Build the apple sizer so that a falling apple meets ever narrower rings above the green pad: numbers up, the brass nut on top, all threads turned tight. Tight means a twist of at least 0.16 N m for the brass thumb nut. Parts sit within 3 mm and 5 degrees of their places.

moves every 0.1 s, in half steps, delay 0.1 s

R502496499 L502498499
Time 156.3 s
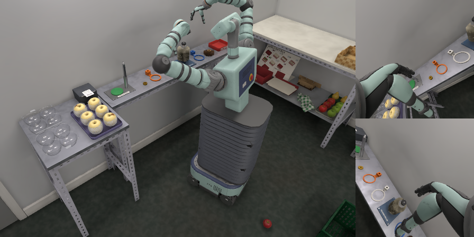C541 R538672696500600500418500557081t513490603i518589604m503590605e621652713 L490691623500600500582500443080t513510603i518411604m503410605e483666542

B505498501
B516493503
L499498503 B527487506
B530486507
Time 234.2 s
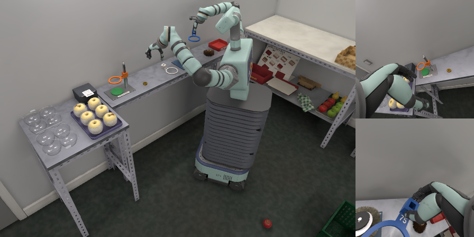C541 R535708739477597502507500600024t512520604i518556605m504556605e608671755 L472684591505599516595500468058t512496604i518425605m503425606e533671521

R451464452500536500500e408436451
R446470452500536500500e412440440
R445476453498538501500e413448433
R443480454499536503500e417458429
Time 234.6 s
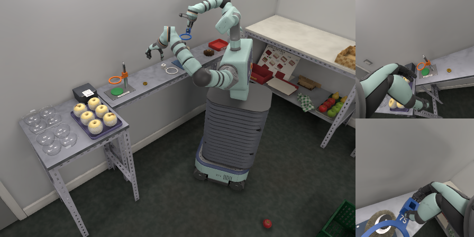C541 R523701729479597508535500594024t512520604i518556605m504556605e588657744 L472684591505599516595500468058t512496604i518425605m503425606e533671521

R441484455501536502500e418468426
R438488454501536502500e420478421
R436492453501536502500e419490417
R430494451499534503500e415506414
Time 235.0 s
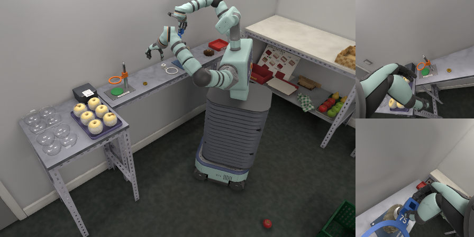C541 R509699718482597514561499579024t512520604i518556605m504556605e571649727 L472684591505599516595500468058t512496604i518425605m503425606e533671521

R425498449499528503500
R426500451501522502500t507541478i499472487m500485494
R441500459501512502500
R459498471499504503500
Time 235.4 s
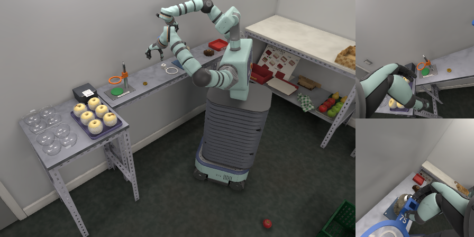C541 R492699707485597518576499565024t513520604i517556605m503556605e553651707 L472684591505599516595500468058t512496604i518425605m503425606e533671521

R481498487
hold
hold
hold
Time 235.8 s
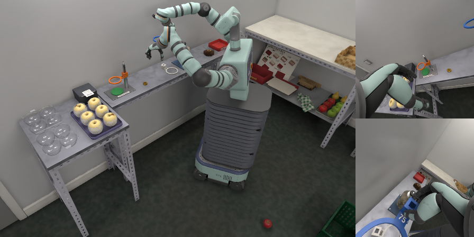C541 R488699704485597518576500564023t515520604i517556605m502556605e548654699 L472684591505599516595500468058t512496604i518425605m503425606e533671521

hold
hold
R504498503t503541478
R504498505
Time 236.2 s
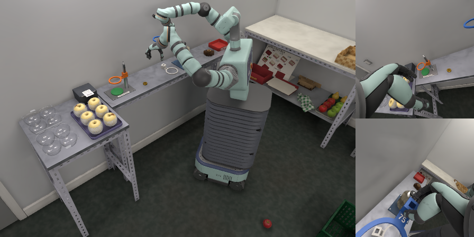C541 R488699704484597518576500565023t515520604i517556605m502556605e548654700 L472684591505599516595500468058t512496604i518425605m503425606e533671521

hold
hold
hold
hold
B502504500
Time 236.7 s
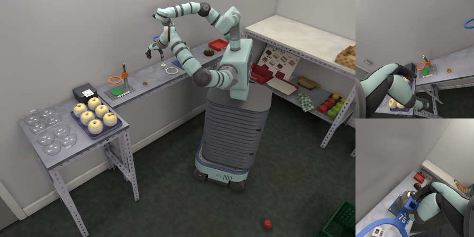C541 R488699705484597518576500565023t514520604i517556605m502556605e548655700 L472684591505599516595500468058t512496604i518425605m503425606e533671521

B507512500
R502498499 B512521500
B517529500
Rt503541479 B521537500
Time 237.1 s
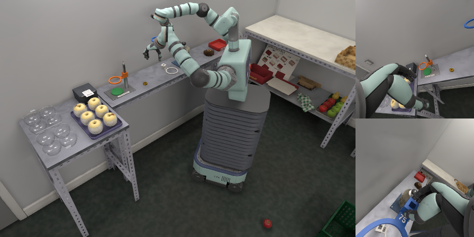C541 R483699701484597517576501565023t514520604i517556605m502556605e544655696 L468683587505599516595501468058t512496604i518425605m503425606e528671517

B524544499
B527549499
B530553500
B531555500
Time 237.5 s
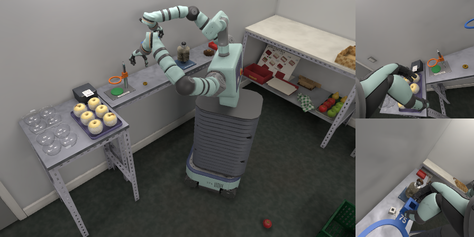C541 R466699685484597518576501565023t513520604i517556605m502556605e528655682 L450684571505599516595500468058t512496604i518425605m503425606e512671503

B532557500
B533558500
B532557499
B531555499
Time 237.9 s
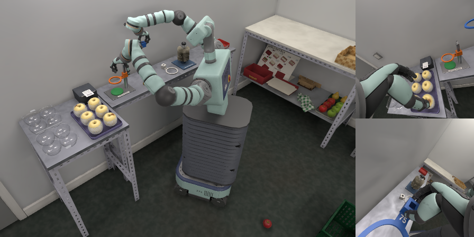C541 R443699665484597518576500564023t513520604i517556605m502556605e506655663 L427684551505599516595500468058t512496604i518425605m503425606e490671484

R506496504500500500500 B529551500
R506496504 B526546500
B523540500
B519534500
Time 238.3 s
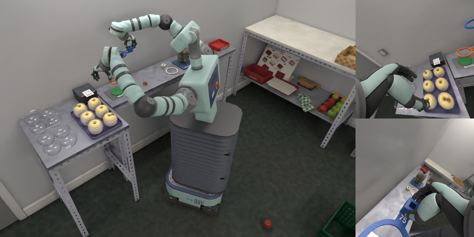C541 R424699648485597518577500564023t513520604i517556605m502556605e487654646 L408684535505598516595500467058t512496604i518425605m503425606e471671467

Rt503541479 B515527500
B510518499
B505509500
hold
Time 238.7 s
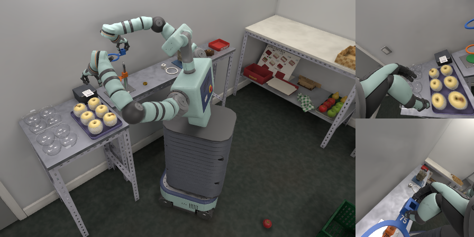C541 R415699640485597518577500564024t511520604i517556605m502557605e477654637 L399684526506598517595500467058t512496604i518425605m503425606e460671458

hold
hold
hold
hold
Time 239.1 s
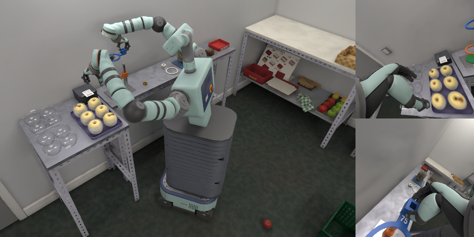C541 R416699641485597518577500564024t510521604i517556605m502557605e476654636 L400683528505599516595500467058t512496604i518425605m503425606e459671457

hold
hold
hold
R503520496498504501500
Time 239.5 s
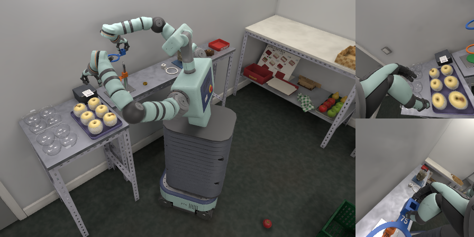C541 R415699641485597518577500564024t510521604i517556605m502557605e476654636 L399684527505599516595500467058t512496604i518425605m503425606e459671457

R499542489497506499500
R498548492499506498500
R500544496500506500500t508540479m502483493 L500498500
R502538499
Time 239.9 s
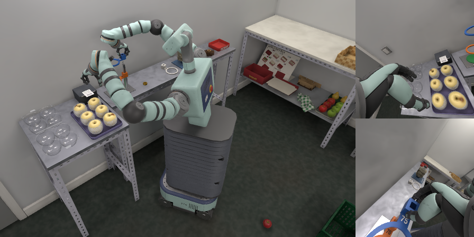C541 R415708639486597518579500561024t510521604i517556605m502557605e473659637 L399684527505599516595500467058t512496604i518425605m503425606e459671457

R505530502
R505524502498500501500
R504524503
R503524501
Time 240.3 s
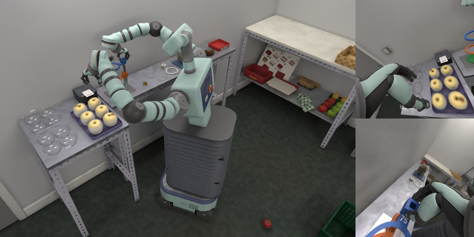C541 R415715639486597518580500561024t511521604i517556605m505557605e471663640 L399684527505599516595500467058t512496604i518425605m503425606e459671457

R503526501
R504544503
R504558505
R504552505t508541478i499473487
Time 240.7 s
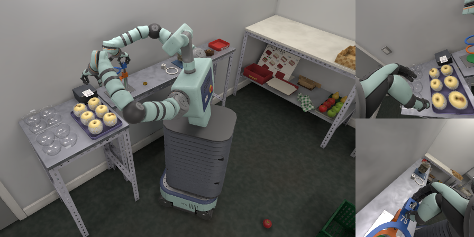C541 R415724639486597518580500561024t511520604i517555605m504557605e469667642 L399684527505599516595500467058t512496604i518425605m503425606e459671457

R504536503
R504522503
R503512505
hold
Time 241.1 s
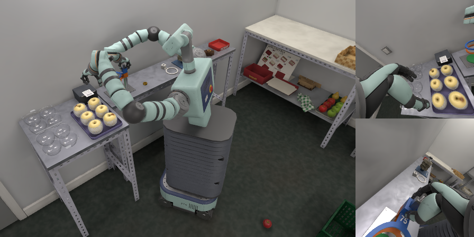C541 R415732638486597518580500561024t511520604i518555605m505557605e467672645 L399684527505599516595500467058t512496604i518425605m503425606e459671457

hold
hold
R504498503
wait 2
Rt509542478m499484493
Rt508538483i498477490m499486494
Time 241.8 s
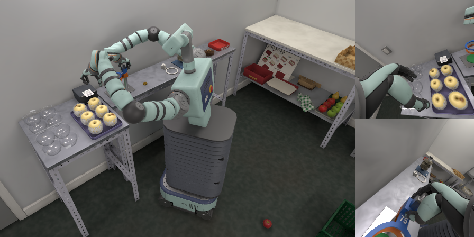C541 R415732638486597517580501561024t511520604i518555605m505557605e467673645 L399684527505599516595500467058t512496604i518425605m503425606e459671457

Rt503517496i499490497m500494498
R503498505t499500500i499500500m501500500
Rt499499500i498502500m501501500
Rt500499499i499502500m501502500
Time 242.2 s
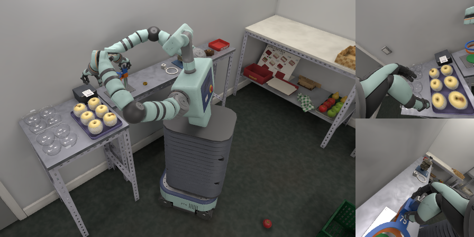C541 R415732639486597517580501561027t511517605i519556605m504557605e467673645 L399684527505599516595500467058t512496604i518425605m503425606e459671457

Rt500499499i499502500m501503500
Rt501497499i499504500m500505500
Rt501492500i500510500m499509500
Rt502489501i500513500m499512500
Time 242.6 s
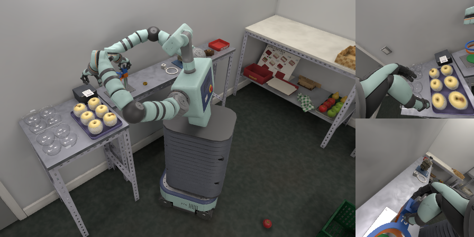C541 R415732639486597518580500561033t511515604i518560605m505561605e467673645 L399684527505599516595500467058t512496604i518425605m503425606e459671457

Rt501492501m499509500
Rt501497501
Ri499502500
Rt500501500
hold
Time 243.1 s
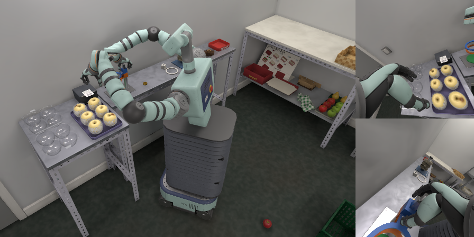C541 R415732639486597518580500561053t513507605i518572605m504572605e467673645 L399684527505599516595500467058t512496604i518425605m503425606e459671457

R503496501
R505478497
R512454492
R520432491
R526414490500498500500
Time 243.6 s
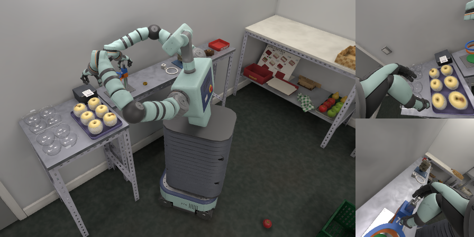C541 R416725638486597518580501560052t513507605i518572605m504572605e469669644 L399684527505599516595500467058t512496604i518425605m503425606e459671457

R537408494499490498500
R548408504501482497500
R555420518500476496500
R560434529499470494500
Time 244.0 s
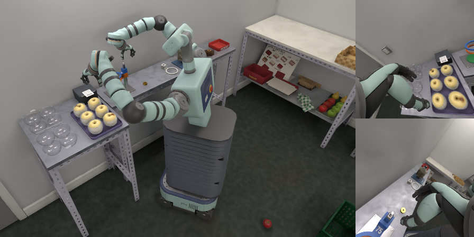C541 R424706637485598516573500568053t513507605i518572605m504572605e478655643 L399684527505599516595500467058t512496604i518425605m503425606e459671457

R559452536502466495500
R556464538502464495500e563474548
R555474542499464494500
R555480545499464494500
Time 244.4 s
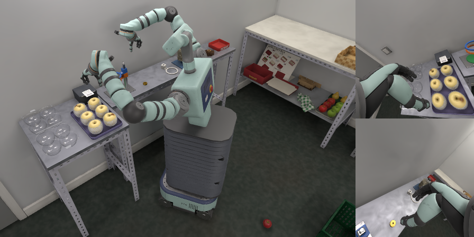C541 R436696645485598513552497585053t513507605i518572605m504572605e493645652 L399684527505599516595500467058t512496604i518425605m503425606e459671457

R554486548502466495500
R553490550502466495500
R552494553499466494500
R550500554499466494500
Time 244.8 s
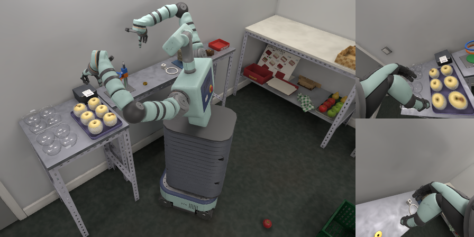C541 R448694655486599509527495596053t513507605i518572605m504572605e509643665 L399684527505599516595500467058t512496604i518425605m503425606e459671457

R548508555502464495500e568536559
R545514554502464495500e564552565
R541518554500466496500e562560561
R539522554499466494500e563566554
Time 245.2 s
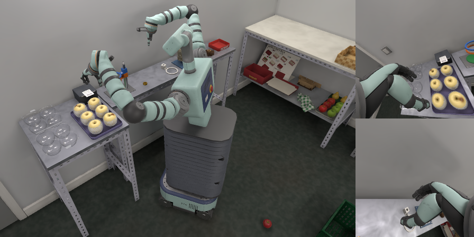C541 R458696667488599505499494600053t513507605i518572605m504572605e525651678 L399684527505599516595500467058t512496604i518425605m503425606e459671457

R538526553501466493500e564572547
R534530553502464495500
R531534552500464496500
R531538552500466496500
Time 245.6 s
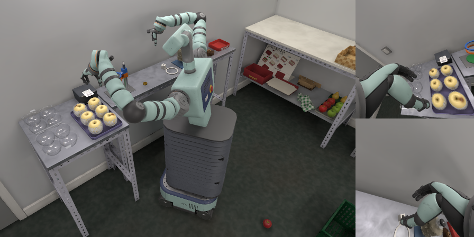C541 R465703679491600503472495596053t513507605i518572605m504572605e541667689 L399684527505599516595500467058t512496604i518425605m503425606e459671457

R528540549502466495500
R524544546502464495500
R523546544500464496500
R522548543500466496500
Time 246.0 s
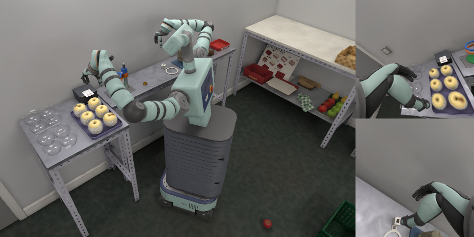C541 R471713690494600501447496584053t513507605i518572605m504572605e555683692 L399684527505599516595500467058t512496604i518425605m503425606e459671457

R519552540500466496500
R518558538500466496500e544528486
R518568538500466496500e541510483
R515578537501468497500e533500485
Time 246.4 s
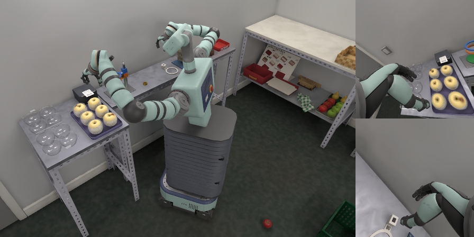C541 R475727699498600500426499567053t513507605i517572605m504572605e566693689 L399684527505599516595500467058t512496604i518425605m503425606e459671457

R512584534501476497500e515488490
R510586526502484499500e498480496
R505572515e492482502
R503550507500498500500e485482505
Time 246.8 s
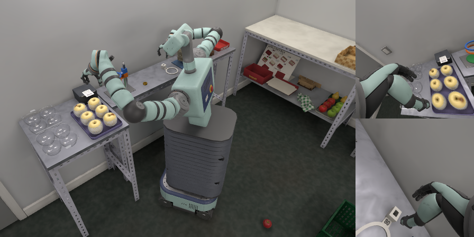C541 R477746706500600500416500554053t513507605i517572605m504572605e570691687 L399684527505599516595500467058t512496604i518425605m503425606e459671457

R503528501
hold
R502496499
hold
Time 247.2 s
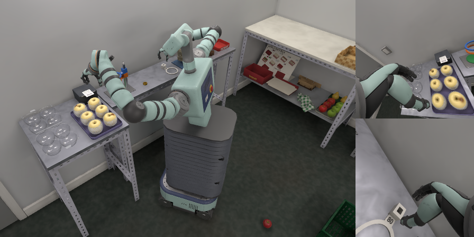C541 R477752707500600500416500554053t513507605i517572605m504572605e569688687 L399684527505599516595500467058t512496604i518425605m503425606e459671457

hold
hold
R501496497
R498496496
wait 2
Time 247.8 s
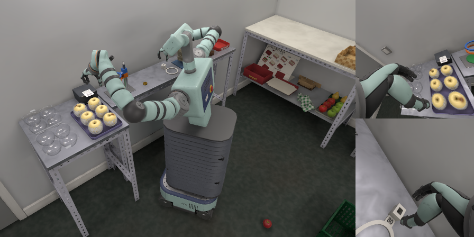C541 R477751707500600500416500554053t513507605i517572605m504572605e568688688 L399684527505599516595500467058t512496604i518425605m503425606e459671457

R504514498t500501500i500499500m500498500
R503532496t500504500i500496500m500495500
R503544496501500502500
R503548496t500504500i500495500m500495500e476486509
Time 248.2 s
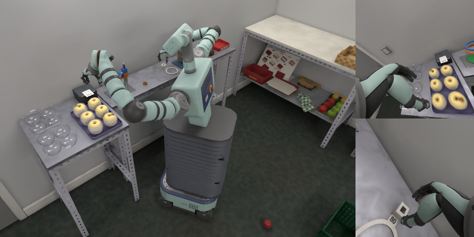C541 R477756706500600500416500554048t513509605i517569605m504569605e567688688 L399684527505599516595500467058t512496604i518425605m503425606e459671457

R501538497t500504500i500495500m500495500e474486510
R502526499t500504500i500495500m500495500e479492508
R504512498t500504500i500495500m500495500
Rt500504500i500495500m500495500
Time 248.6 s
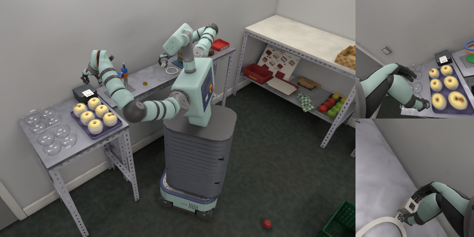C541 R477765706500600500416500554038t513513605i517564606m504563605e563686690 L399684527505599516595500467058t512496604i518425605m503425606e459671457

Rt500505500i500494500m500495500
Rt500505500i500494500m500495500
Rt500505500i500494500m500494500
Rt500501500i500498500m500499500
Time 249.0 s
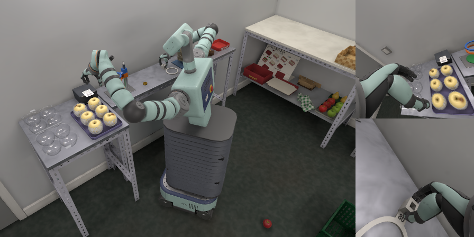C541 R477765706499600500416499554028t513517605i517558606m504558606e563686690 L399684527505599516595500467058t512496604i518425605m503425606e459671457

Rt501518495i500489496m500495497
Rt503534487i499480492m500490495
Rt505543478i499473487m500485493
hold
Rt505542478i500471486m500484493
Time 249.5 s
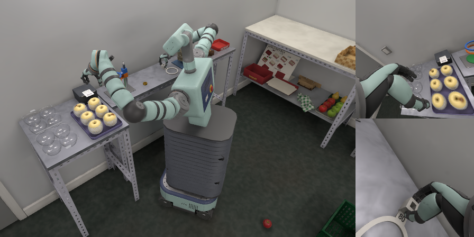C541 R477765706499600500416499554024t513520604i517556605m503556605e563686690 L399684527505599516595500467058t512496604i518425605m503425606e459671457

hold
R500492500
R498470496
R495444494
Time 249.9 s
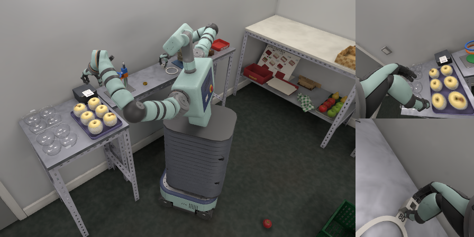C541 R477764706500600500416499554023t513520604i517556605m502556605e563686690 L399684527505599516595500467058t512496604i518425605m503425606e459671457

R489422485500508500500
R481408478500516500500
R475410474500526500500
R472422473500532500500
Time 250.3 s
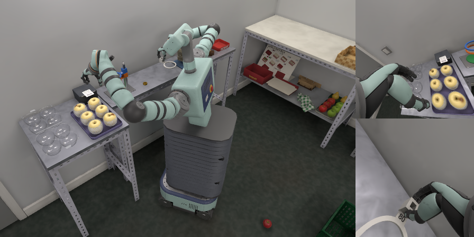C541 R474747703499600500421499561023t513520604i517556605m502556605e565685688 L400684527505599516595500467058t512496604i518425605m503425606e459671457

R471434472500536500500
R471442472500538500500
R471446472500536500500
R469448468500536500500
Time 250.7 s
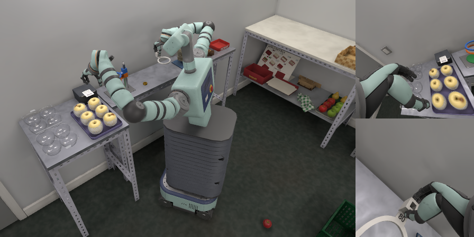C541 R467733697499600500441499581023t513520604i517556605m502556605e557682691 L399684527505599516595500467058t512496604i518425605m503425606e459671457

R467450467500538500500
R466452465500536500500
R465456463500536500500e416466496
R463458464500536500500
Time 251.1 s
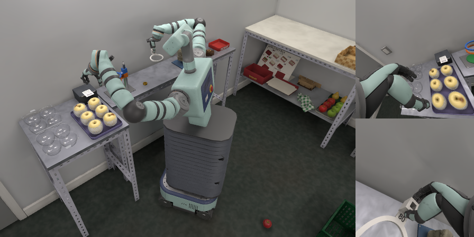C541 R459723690499600500465500594023t513520604i517556605m502556605e541678693 L399684527505599516595500467058t512496604i518425605m503425606e459671457

R462458463500536500500
R461460461500536500500
R460462462500538500500
R460466462500536500500
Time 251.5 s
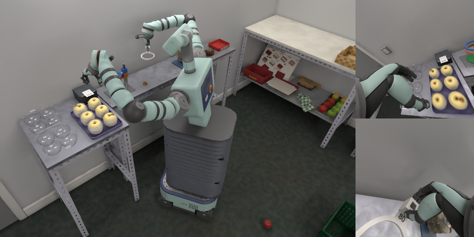C541 R450714681499600500493500600023t513520604i517556605m502556605e523670689 L399684527505599516595500467058t512496604i518425605m503425606e459671457

R459470460500536500500e424458452
R458470458500536500500e428452441
R458470458501536502500e430456436
R456472459501536502500t504541478e432468435
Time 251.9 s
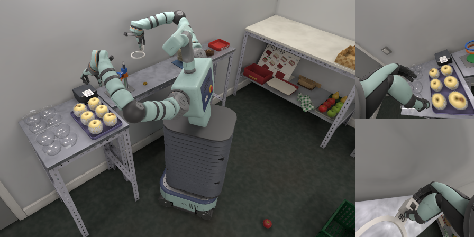C541 R440708672500600500522500598023t513520604i517556605m502556605e506660679 L399684527505599516595500467058t512496604i518425605m503425606e459671457

R455474457500536500500e430478431
R452476454500534500500e430484423
R445474449501530502500
R441472446501524502500
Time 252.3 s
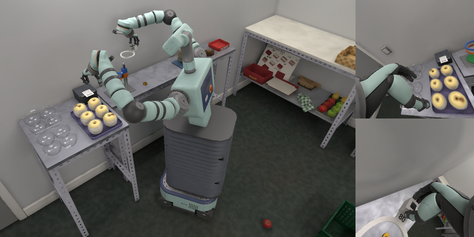C541 R429703662500600501547499588023t512520604i517556605m502556605e491654663 L399684527505599516595500467058t512496604i518425605m503425606e459671457

R449476453501514502500
R464484466499506503500
R486492485
R499496498
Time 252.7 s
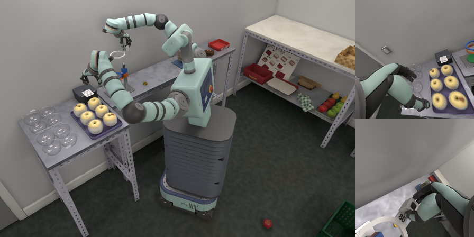C541 R418699653500600501556500583023t512520604i517556605m502556605e480654647 L399684527505599516595500467058t512496604i518425605m503425606e459671457

hold
hold
hold
hold
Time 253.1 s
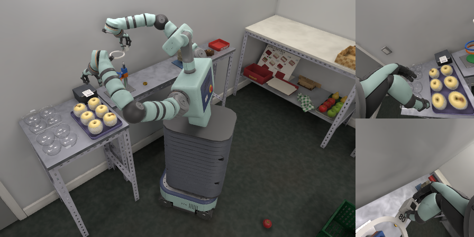C541 R418699653499600501556500583023t512520604i517556605m502556605e479655646 L399684527505599516595500467058t512496604i518425605m503425606e459671457

R505498502
R506500504
R506498504
hold
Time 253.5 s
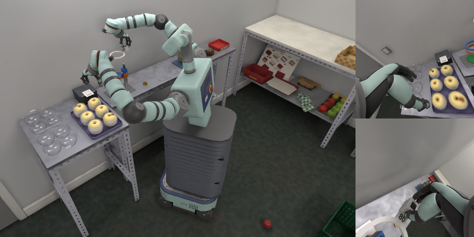C541 R418699653499600501556500583023t512520604i517556605m502556605e479655646 L399684527505599516595500467058t512496604i518425605m503425606e459671457

hold
hold
B501503498
B503513491
R502498499 B505527481
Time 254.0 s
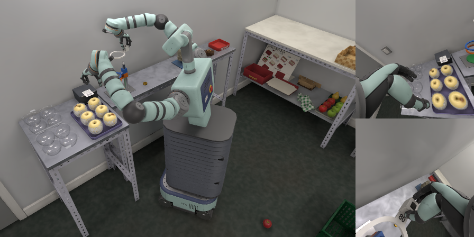C541 R419699653499600501556500583023t512520604i517556605m502556605e479655646 L399684527505599516594500467058t512496604i518425605m503425606e459671457

B508539471
B511549464
B513555460
B514558459
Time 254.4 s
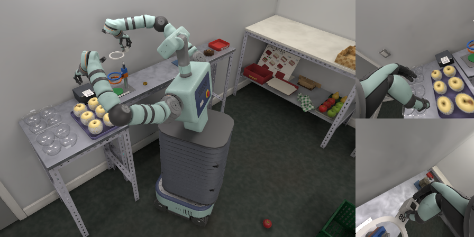C541 R418699649499600501562500578023t512520604i517556605m502556605e477655636 L388684525506599516591500460058t512496604i518425605m503425606e442671449

Rt503541478m502484494 B514557459
B513552462
B510544468
B507532476
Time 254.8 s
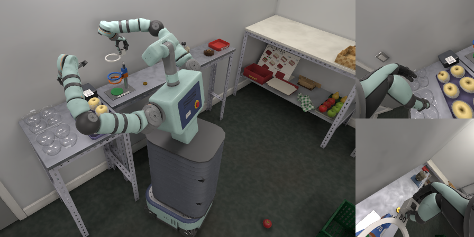C541 R415699641500600501572499570024t509520604i517556605m503557605e473655622 L369684521509598515586500449058t512496604i518425605m503425606e414671441

B504520485
Rt510541479i500473487m501482492
hold
hold
